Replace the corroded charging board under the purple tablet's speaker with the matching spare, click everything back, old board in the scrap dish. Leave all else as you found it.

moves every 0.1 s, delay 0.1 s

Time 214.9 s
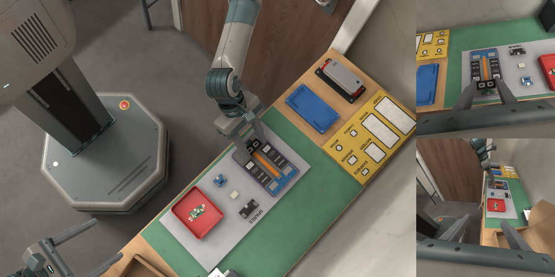C573 R442741264557567548564500423090e322719236 L535778330537585463429500429054e526716438

hold
hold
hold
L499501501500501500500
L499503501
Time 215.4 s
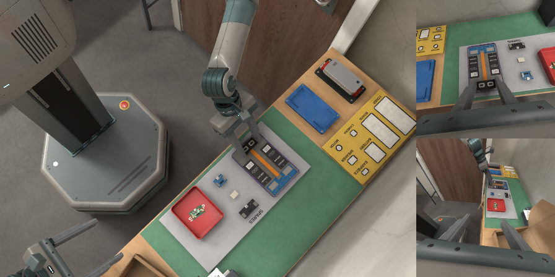C573 R442741264557567548564500423090e322719236 L533781331537585463429500430054e525717439

L500505502
L500505501
hold
hold
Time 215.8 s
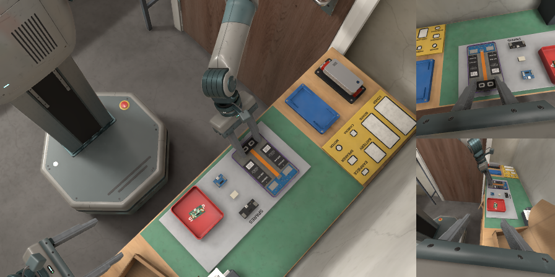C573 R442741264557567548564500423090e322719236 L533783331536585463428500431054e524717440

L499500501
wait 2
L499504501
L499507501
L499510501
L499513501
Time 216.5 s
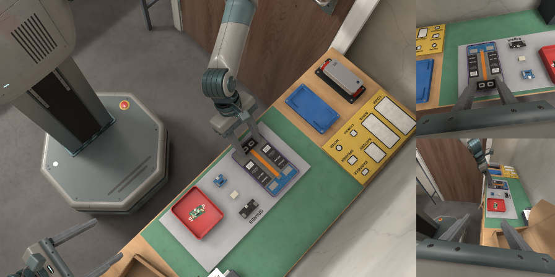C573 R442741264557567547564500423090e322719236 L533783331537585462428500431054e524717440

L500513501
L500512501
L500506501
L499499501
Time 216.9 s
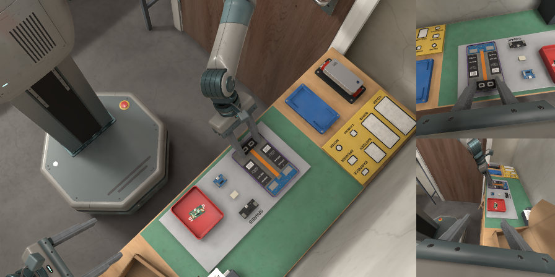C573 R442741264557567548564500423090e322719237 L533784331537584462428500431055e523718440

L499498501
hold
hold
hold
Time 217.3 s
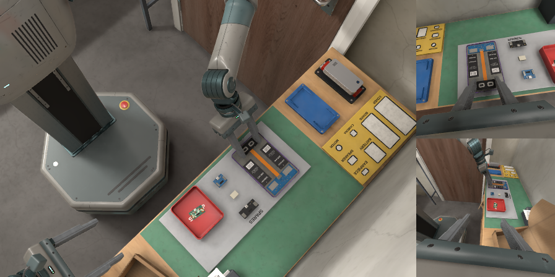C573 R442742264557567548564500423090e322719236 L533784331536585462428500431054e524718440

hold
hold
L500498501500500500511
hold
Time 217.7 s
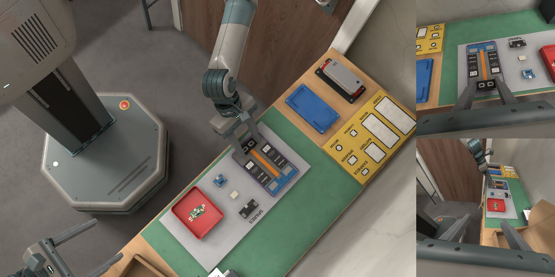C573 R442741264557567547564500423090e322719236 L533784331536585463428500431054e524718440

hold
L499499500
L499493501
L500482501
L503468508
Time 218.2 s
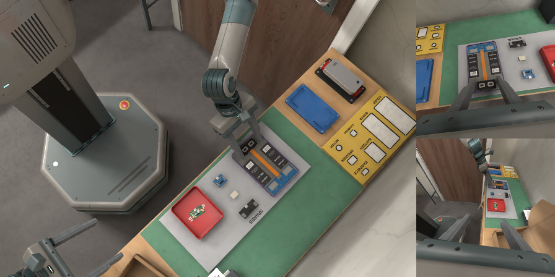C573 R442741264557567548564500423090e322719236 L533783331536585463428500431065e524717440

L509457518
L514453529e511458528
L518452537e509449536
L518458537500500500534e506449537
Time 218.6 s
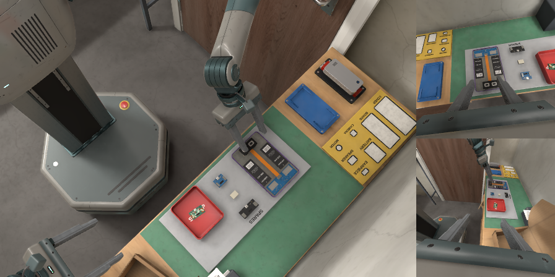C573 R442741264557567548564500423090e322719236 L536770337536585463428500430065e527705448

L515466532
L511476522
L505487513
hold
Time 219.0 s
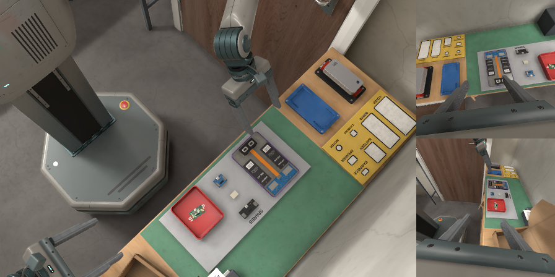C573 R442741265557567547564500423090e322719236 L541760346536585462428500431099e528694455

hold
hold
hold
hold
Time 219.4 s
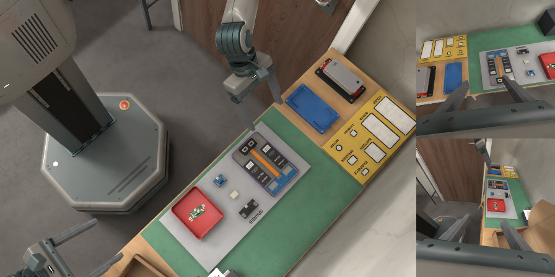C573 R442741264557567548564500423090e322719236 L541758348536585463428500431099e528693457

hold
hold
hold
hold
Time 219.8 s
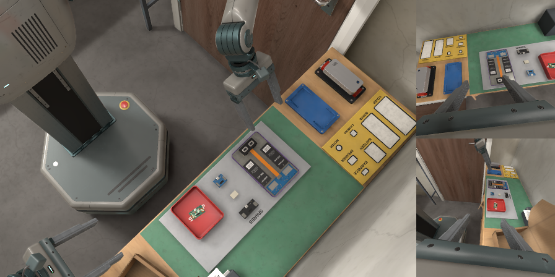C573 R442741264557567547564500423090e322719236 L541758348536585463428500430099e528693457

hold
hold
hold
hold
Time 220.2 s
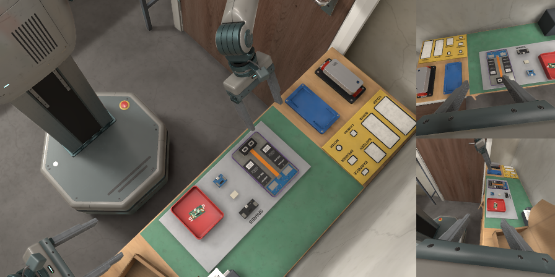C573 R442741264557567547564500423090e322719236 L541758348536585463428500430099e528693457

done
